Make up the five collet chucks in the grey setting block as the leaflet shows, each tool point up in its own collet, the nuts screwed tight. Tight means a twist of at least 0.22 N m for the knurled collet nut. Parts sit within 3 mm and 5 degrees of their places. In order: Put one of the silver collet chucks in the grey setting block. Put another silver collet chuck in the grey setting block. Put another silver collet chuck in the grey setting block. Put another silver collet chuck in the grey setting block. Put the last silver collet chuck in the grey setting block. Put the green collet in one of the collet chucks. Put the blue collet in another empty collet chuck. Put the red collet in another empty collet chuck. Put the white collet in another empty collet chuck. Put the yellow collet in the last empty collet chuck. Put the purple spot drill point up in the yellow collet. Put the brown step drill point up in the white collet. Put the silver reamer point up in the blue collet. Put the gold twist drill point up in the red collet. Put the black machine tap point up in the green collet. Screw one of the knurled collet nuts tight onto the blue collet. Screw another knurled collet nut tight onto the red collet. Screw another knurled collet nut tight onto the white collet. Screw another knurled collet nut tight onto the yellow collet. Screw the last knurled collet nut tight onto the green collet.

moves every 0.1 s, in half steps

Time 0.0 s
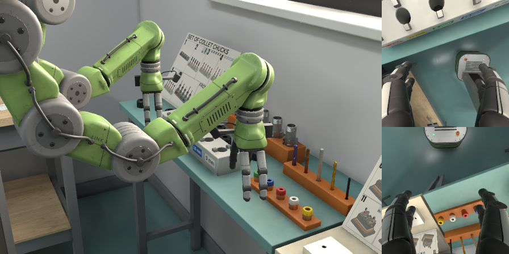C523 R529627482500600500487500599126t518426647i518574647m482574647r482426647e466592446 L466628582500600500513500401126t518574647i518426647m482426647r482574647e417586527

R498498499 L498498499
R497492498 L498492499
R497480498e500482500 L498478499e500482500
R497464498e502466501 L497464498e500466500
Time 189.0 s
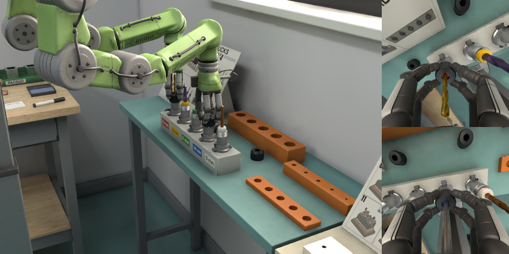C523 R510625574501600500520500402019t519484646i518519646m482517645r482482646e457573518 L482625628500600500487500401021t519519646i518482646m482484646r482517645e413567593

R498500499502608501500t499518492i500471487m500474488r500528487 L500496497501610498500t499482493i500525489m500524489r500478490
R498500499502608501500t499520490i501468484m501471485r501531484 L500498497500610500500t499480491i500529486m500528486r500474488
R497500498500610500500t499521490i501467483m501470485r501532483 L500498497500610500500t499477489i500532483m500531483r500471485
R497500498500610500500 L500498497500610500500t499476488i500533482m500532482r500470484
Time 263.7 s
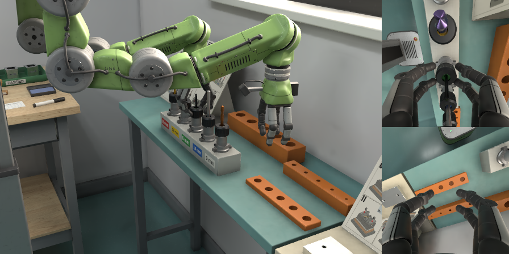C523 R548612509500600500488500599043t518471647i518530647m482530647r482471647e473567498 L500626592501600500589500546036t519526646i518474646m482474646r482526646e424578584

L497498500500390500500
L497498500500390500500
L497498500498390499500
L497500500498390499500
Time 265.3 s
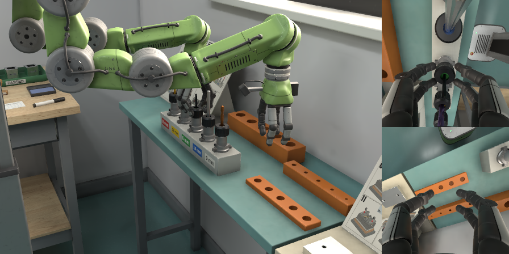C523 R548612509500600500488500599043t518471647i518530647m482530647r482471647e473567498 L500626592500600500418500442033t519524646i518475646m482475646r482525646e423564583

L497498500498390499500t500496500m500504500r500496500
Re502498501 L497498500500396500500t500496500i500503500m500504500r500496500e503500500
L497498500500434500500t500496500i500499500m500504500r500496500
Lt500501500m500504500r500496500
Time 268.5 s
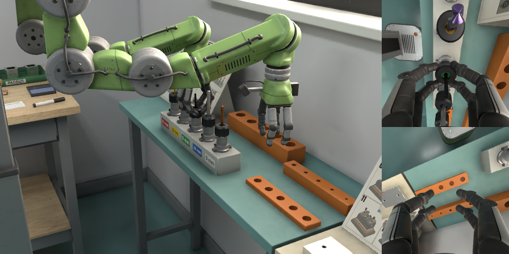C523 R548612508500600501488499599043t518471647i518530647m482530647r482471647e473567498 L501626591501600500587499549020t523516645i518480645m482489644r482513645e424578583

Li501534483m501523487r501473486
L495500506502510501500i502534483m502523487r502474486
L495500506502546501500i502534483m502523487r502474486
L495500506502578501500i502534483m502523487r502474486
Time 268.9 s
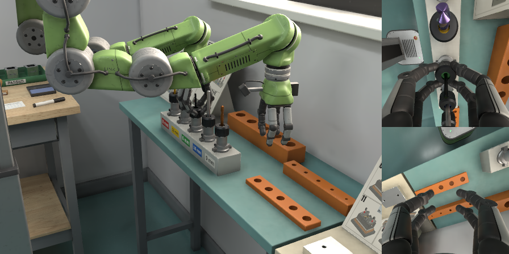C523 R548612509500600501488499599043t518471647i518530647m482530647r482471647e473567498 L500626591501600499595500531020t523515645i518480645m482490644r482513645e424578584

L495500506503562500500t494479489i502534482m502523487r502474486
L497500508503530500500t494480490i500532485m500524485r500472484
hold
hold
Lt494482491r500474485
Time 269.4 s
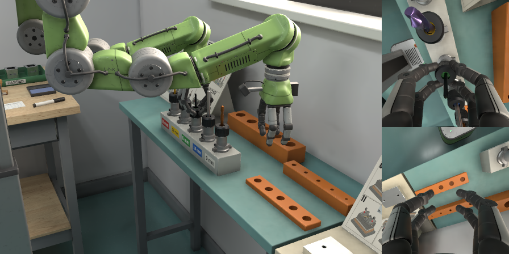C523 R548612509500600501488499599043t518471647i518530647m482530647r482471647e473567498 L500626591501600499599499514018t525514645i518480645m482491644r482512644e425579584

Lt494488494i500522491m500512492r500484492
Lt494505500i500503499m500492500r500505500
Lt494518502i500488501m500477503r500520502
Lt494522502i500486501m500473503r500523502
Lt496520501i500485501m500473502r500521501
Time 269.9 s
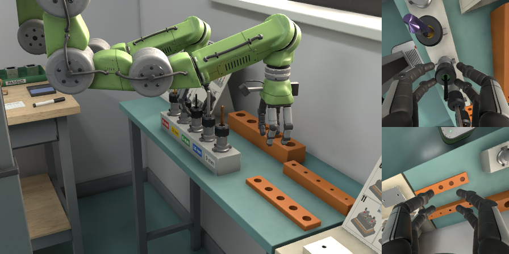C523 R548612509500600500488500599043t518471647i518530647m482530647r482471647e473567498 L500626592501600500599499512047t519532646i518469646m482470647r482530646e425579584

L496498502500502500500t498507500i500493500m500488500r500508500
L496498499t499500500i500499500m500498500r500501500
Lm500503500
Lt500498500
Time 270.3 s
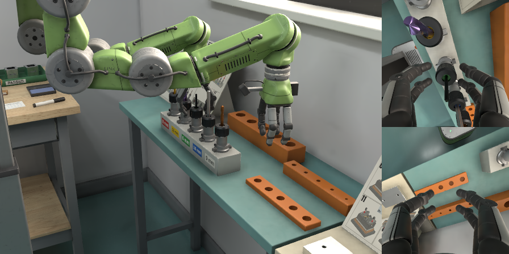C523 R548612509500600500488500599043t518471647i518530647m482530647r482471647e473567498 L500626592501600500599499511054t518535646i518465646m482465646r482535646e425579584

L497496500
L497486500
L497468500
L497438500
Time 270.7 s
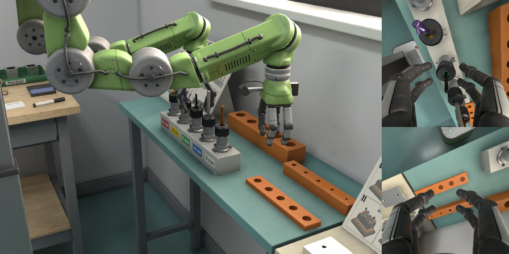C523 R548612509500600500488500599043t518471647i518530647m482530647r482471647e473567498 L500622592501600500599499511053t518534646i518466646m482466646r482534646e425578584

L496414502500498500500
L496404502500492500500
L497406500499480502500
L497420500499458502500
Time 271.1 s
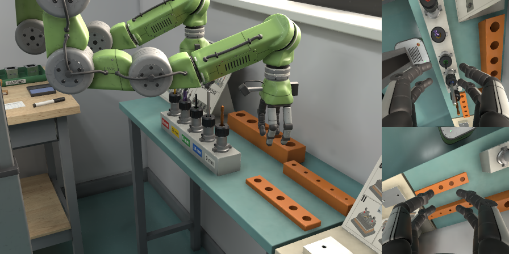C523 R548612509500600500488500599043t518471647i518530647m482530647r482471647e473567498 L500602592501600500598499522053t518534646i518466646m482466646r482534646e427566584

L497438500499440502500
L499450502500432500500
L499452502500432500500
L497464500500448500500
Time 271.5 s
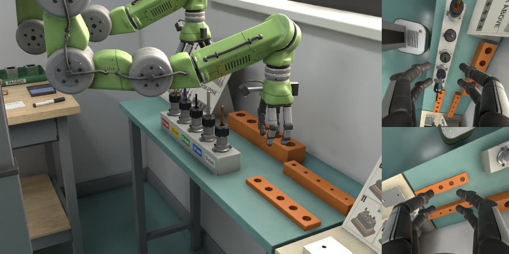C523 R548612509500600500488500599043t518471647i518530647m482530647r482471647e473567498 L500591592501600500576499565053t518534646i518466646m482466646r482534646e427555584

L497478500500468500500
L497490500499484502500
hold
hold
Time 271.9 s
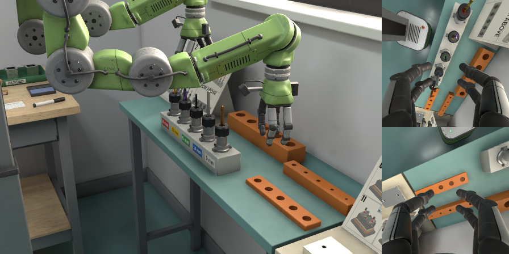C523 R548612509500600500488500599043t518471647i518530647m482530647r482471647e473567498 L500590592500600500569500573053t518534646i518466646m482466646r482534646e427551584

Le502508501
hold
hold
hold
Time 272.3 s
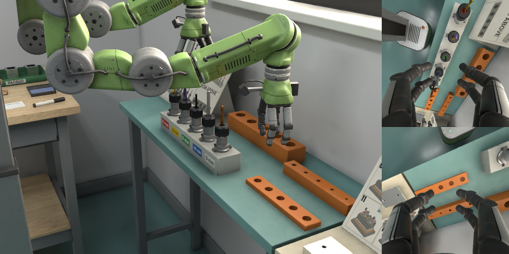C523 R548612509500600500488500599043t518471647i518530647m482530647r482471647e473567498 L500590592500600500569500572053t518534646i518466646m482466646r482534646e427552584

hold
hold
hold
hold
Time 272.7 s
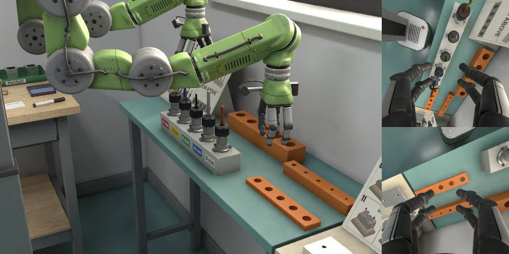C523 R548612509500600500488500599043t518471647i518530647m482530647r482471647e473567498 L500590592500600500569500572053t518534646i518466646m482466646r482534646e427552584

hold
hold
hold
hold
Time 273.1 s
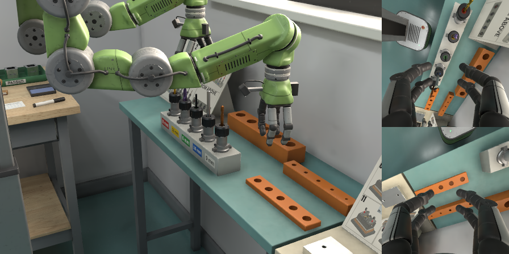C523 R548612509500600500488500599043t518471647i518530647m482530647r482471647e473567498 L500590592500600500569500572053t518534646i518466646m482466646r482534646e427552584

done
